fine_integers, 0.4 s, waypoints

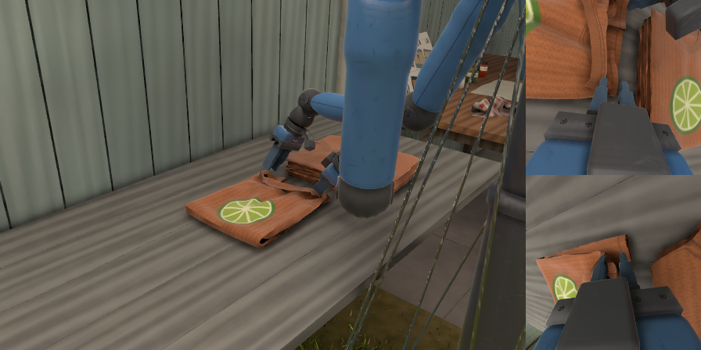R 608 -125 54, 35 35 -87, 0 -93 -37, 24. L 413 -121 58, 65 -20 -74, 1 -96 26, 23. Base. Camera -303 861 652, 63 -65 -42, -72 -69 0
60769,-12480,5437,-27199,902,-4848,2367,41257,-12055,5767,27133,1414,9920,2350,0,0,0

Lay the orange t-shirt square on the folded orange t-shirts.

60671,-14301,8769,-28001,720,-4953,2867,40144,-12715,8723,26194,1823,9177,2850,-4,-16,1
